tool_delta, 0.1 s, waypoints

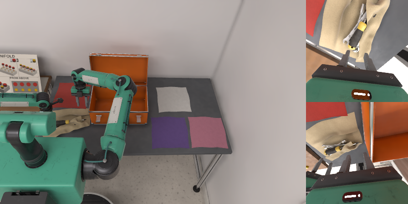R -369 1166 920, 0 94 -33, 100 1 3, 40. L -551 1238 828, 1 100 -1, 48 -1 -88, 45. Base. Camera 1329, 6 77 64, 100 -8 0

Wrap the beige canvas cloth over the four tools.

R500500500 L484508495500500473497 B500500500
